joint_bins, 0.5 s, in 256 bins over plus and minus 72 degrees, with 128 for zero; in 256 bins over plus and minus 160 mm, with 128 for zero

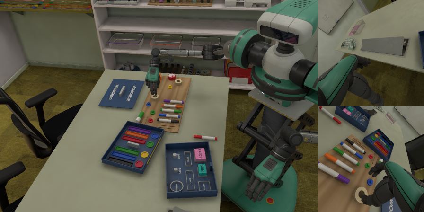R joints -12 56 40 75 90 -85 -72, 348 -602 98, 0 1 -100, 79 62 0, 60, tips 15 9 125, 24 84 126, 7 85 125, -10 40 66, -21 39 60. L joints 71 68 -56 109 61 -72 39, 552 294 246, 1 0 -100, -100 0 -1, 96, tips 15 12 123, 21 -106 124, 4 -106 125, -13 -107 122, -28 -104 102. Torso joints 249. Base. Camera 1216 642 1196, -45 -63 -63, -78 62 -6

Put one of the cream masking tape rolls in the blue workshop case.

131 129 125 120 128 129 122 161 128 128 128 128 128 128 128 128 128 128 128 128 128 128 128 128 128 128 128 128 128 128 255 128 128 128 128 128 128 128 128 128 128 128 128 128 128 128 128 128 128 128
